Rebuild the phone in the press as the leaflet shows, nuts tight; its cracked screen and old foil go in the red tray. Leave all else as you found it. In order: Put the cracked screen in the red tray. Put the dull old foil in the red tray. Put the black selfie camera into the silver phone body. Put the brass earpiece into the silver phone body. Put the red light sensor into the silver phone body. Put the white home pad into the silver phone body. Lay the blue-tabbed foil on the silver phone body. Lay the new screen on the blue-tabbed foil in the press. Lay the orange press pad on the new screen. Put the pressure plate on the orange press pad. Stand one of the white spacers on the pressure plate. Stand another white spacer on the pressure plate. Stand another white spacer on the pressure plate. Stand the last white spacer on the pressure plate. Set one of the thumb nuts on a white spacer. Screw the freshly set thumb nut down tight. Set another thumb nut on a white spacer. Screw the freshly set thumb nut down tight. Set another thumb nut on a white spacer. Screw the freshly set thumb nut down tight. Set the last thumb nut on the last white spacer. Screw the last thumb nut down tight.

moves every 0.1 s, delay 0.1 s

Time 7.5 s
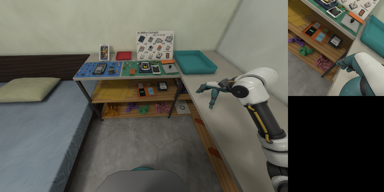C547 R583600337488599495484503599096t515488623i521606624m504606625r487607622l472604602e611595250 E499539

hold
Rm500498500
Ri498500500m500481499r500489501l500498501
Ri496500500m500456485r500458494l502476507
Ri495500500m502444462r502436467l506446496
Ri496500500m502457456r503447447l507438468
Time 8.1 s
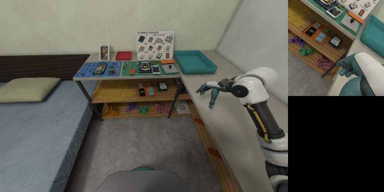C547 R583600337488599495485504599087t515488623i518605624m504574619r487580621l473591608e610595250 E499539

Rm502480467r502475452l504460454
Rl502486464
Rm500498493
Rm500500495r500500498l501500497
Rr500500499l501500498 B501501500
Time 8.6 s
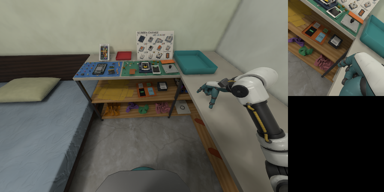C547 R583600337488599495485504599072t515488623i515605624m506543577r490540567l478538564e610595250 E499539

Rl501500498 B505502500
B510504501
Rl500500498 B515506502
B519508502
B524510502
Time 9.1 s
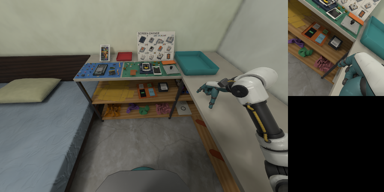C547 R583600337488599495485503599072t515488623i515605624m506543574r490540566l479538561e610596250 E498539

Rl500501499 B528512503
B533514504
B536515504
B540516504
B543518504
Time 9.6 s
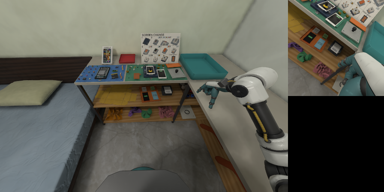C547 R583600337488599495485504599072t515488623i515605624m506543574r490540566l478539560e611596248 E499539

B546520505
B548521505
B551521505
R499498499 B554522505
B554523506
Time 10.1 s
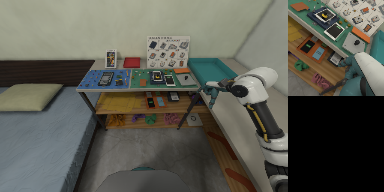C547 R583600337488599495485503599072t515488623i515605624m506543574r490540566l478539560e611596248 E499539

B554523506
B555524506
B556524505
B555523505
B553522506
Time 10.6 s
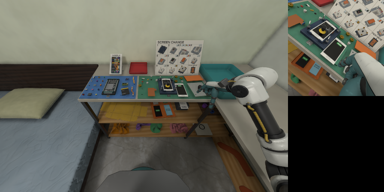C547 R583600337488599495485504599072t515488623i515605624m506543574r490540566l478539560e612595247 E499539

B552522506
B551522505
B549521505
B547520505
B544518505
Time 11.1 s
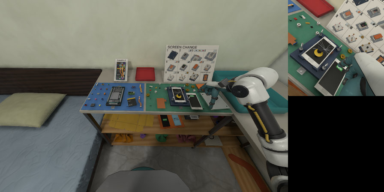C547 R583600337488599495485504599072t515488623i515605624m506543574r490540566l478539560e612595247 E499539

B540516504
B536515503
B532514503
B529512503
B524510503
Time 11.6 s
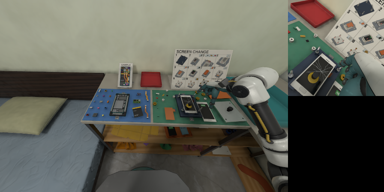C547 R583600336488599494485504599072t515488623i515605624m506543574r490540566l478539560e612595248 E499539

B520508502
B515506501
B510504501
B505503501
hold
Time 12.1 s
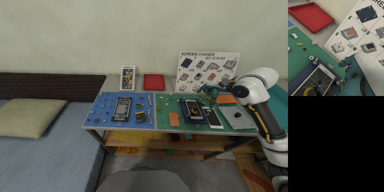C547 R583600336488599494485504599072t515488623i515605624m506543574r490540566l478539560e611594249 E499539

hold
hold
hold
hold
hold
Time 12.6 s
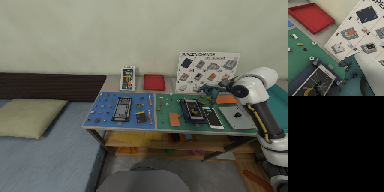C547 R583600337488599495485504599072t515488623i515605624m506543574r490540566l478539560e610595250 E499539

hold
hold
E490500
E465502
E432503
E406505
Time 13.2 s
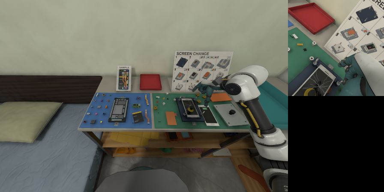C547 R575600343488599494478504597072t515488623i515605624m506543574r490540566l478539560e609595258 E494539

E399505
E413504
E444502
hold
hold
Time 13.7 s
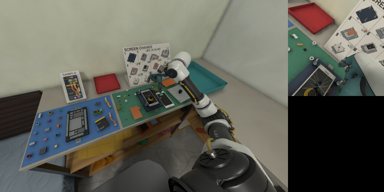C547 R520600364492599490439504579072t515488623i515605624m506543574r490540566l478539560e586595301 E470540

hold
hold
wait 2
R499500498t500506502i500488502
R499501497501501500500t500512501i500483501
R498503496502503499500i500485501
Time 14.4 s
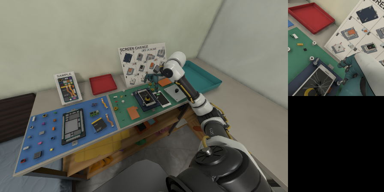C547 R517601364492599489438504578066t515490624i515599625m506543574r490540566l478539560e584595302 E468540

R498504495502504499500t500511500i500489500
R497507493502504498500t500510500i500487500
R497509492502505497500t500513500i500488500
R496511491503506497500t500512500i500489500
R496512491504507497500t500511500i500495500
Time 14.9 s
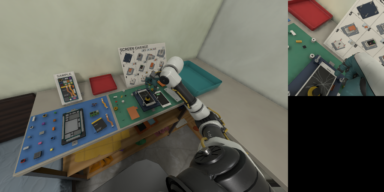C547 R516605362495600494444502583036t515509625i515577625m506543574r490540566l478539560e583600300 E468540

R496512491503506497500t500510500i500496500
R497511491503505497500t500508499i500490498m500500499r500500499l501500499
R497509493502504498500t500501500i500498500m500500501l501500500
R498507494502504498500t500506499i500493499m501500500
R498504495501503498500t500500501i500504501m500500501
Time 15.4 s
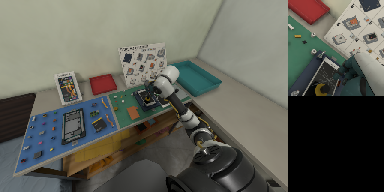C547 R515611358498600499452500588021t515520624i516569625m506543574r490540566l479539559e574612294 E468540

R498502496501502499500t500501500
hold
Ri499502500
hold
hold
R499506499
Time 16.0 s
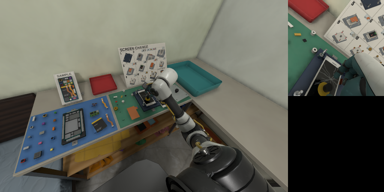C547 R515613358500600500455500589022t515521624i515573625m506543574r490540566l479539560e570616292 E468540

R499513499
R500515499
R500511499
R499507498
hold
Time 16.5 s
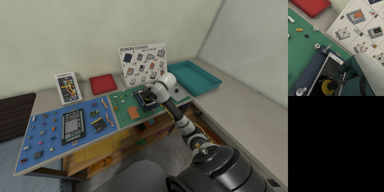C547 R515619358500600500455500589022t515521624i515573625m506543574r490540566l479539560e570618289 E468540

R499499499
hold
Rt500505500i500495500
hold
Ri500495500
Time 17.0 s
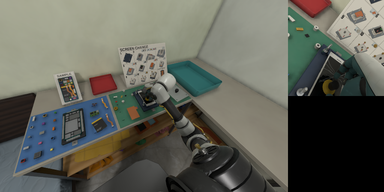C547 R515619358500600500455500589019t515523624i515571625m506543574r490540566l479539560e570619288 E468540

Rt500504500i500495500
Rt500504500i500495500
Ri500495500
Rt500504500i501494500
Rt500504500i501494500
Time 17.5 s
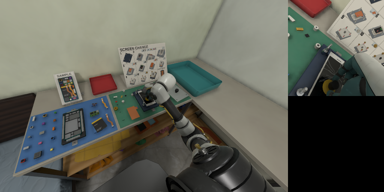C547 R515619358500600500455500589009t515529624i515564626m506543574r490540566l479539560e570619288 E468540

Ri501494500
Rt500499500i500498499
Rt500507498i501491497m500500499l500500499
Rt501516495i502483494m500500497r500500497l500500497
Rt502521492i504478491
Rm500500497r500500497
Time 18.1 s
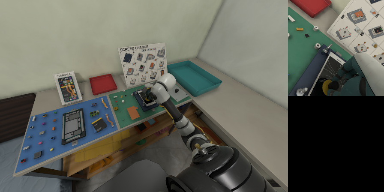C547 R515619358500600500455500589005t515532624i516560626m506543573r490540564l479539558e570619288 E468540

Rt502521493i503478491m500500497r500500497l501501497
Rt501520493m500500497
Rm500500497r500500497
R499497498m500500497r500501497l500500498
R500493498502500500500
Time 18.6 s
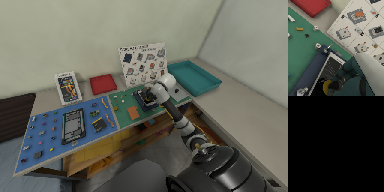C547 R515619358500600500455500589004t515533624i516560625m506544568r490540560l479540554e570619288 E468540

R500487498503500501500t503520493m500500497r500501497l500500498
R499475498503500501500
R497464499503500502500m500500497r500501498l500501498
R487462502
R476468504
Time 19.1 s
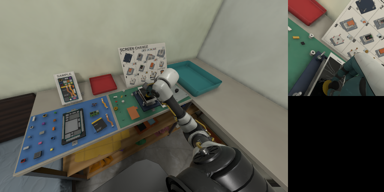C547 R515609358498600505455495589004t515533624i516559625m506544564r490541557l478541552e571615292 E468540

R465474506500500500500m500501499r500502499l500501499
R459482507
R455489507
R451497508
R451506508
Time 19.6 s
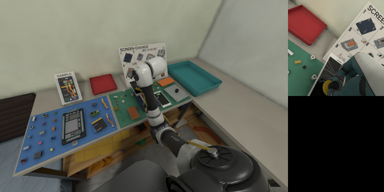C547 R496599362497600504455495589005t515533624i516559625m506545563r490543556l478542550e529618298 E468540

R463524506499500499500
R480537503498500498500
R493535501498500498500
R498523500498500499500
R499511499
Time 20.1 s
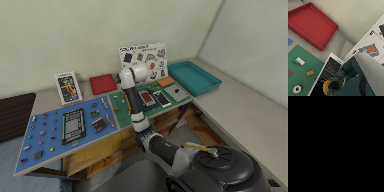C547 R483613365500600501455499589005t515533624i516559625m506545563r490543556l478542550e511619289 E468540

hold
hold
hold
R500498499 B500501500
B501510500
B503524500
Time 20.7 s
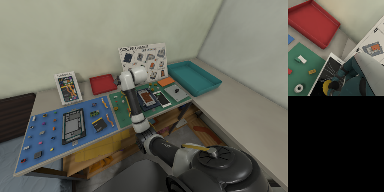C547 R483615365500600500455500589005t515533624i516559625m506545563r490543556l478542550e512620288 E468540

R497497497500500499500 B505537500
B506541501
B505533501
B502517500
hold
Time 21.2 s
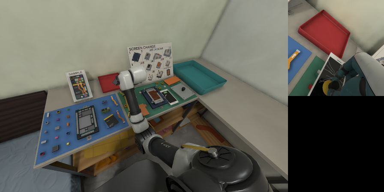C547 R483615365501600500455500589005t515533624i516559625m506545563r490543556l478542550e513620289 E468540

hold
hold
hold
Rt504520493
hold
